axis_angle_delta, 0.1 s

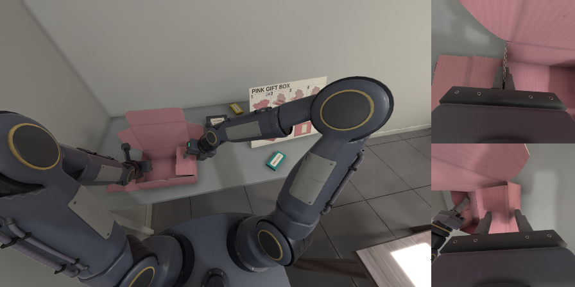R 406 28 83, 24 49 -84, -1 -86 -50, 52. L 443 253 24, 62 0 -79, -1 -100 0, 2. Base. Camera 45 -13 622, 61 -11 -79, -18 -98 0

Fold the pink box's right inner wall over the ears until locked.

right position: 0.7 0.2 -0.8; rotation: -0.92 -0.35 -0.18 10.1; gripper: 5.2
left position: -0.1 -0.1 -0.5; rotation: -0.20 0.00 -0.98 0.5; gripper: 0.0
base: 0.0 0.0 0.0
